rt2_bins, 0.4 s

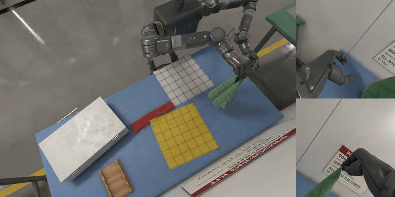R 606 -37 1312, 62 7 -79, 78 8 62, 0, tips 14 44 124, 22 50 126, 5 44 124, -10 43 56, -22 42 51. L 513 250 1022, 60 -72 -34, -77 -64 0, 44, tips 15 -18 125, 23 -77 126, 6 -76 125, -10 -40 66, -21 -39 59. Base. Camera 760 -576 2019, -36 13 -92, 48 88 -6

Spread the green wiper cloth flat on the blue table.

0 128 128 128 128 128 128 255 128 128 128 128 128 128 128 128 128 128 128 128 128 128 128 128 128 128 128 128 128 137 128 128 128 128 128 128 128 128 128 128 128 128 128 128 128 128 128 128
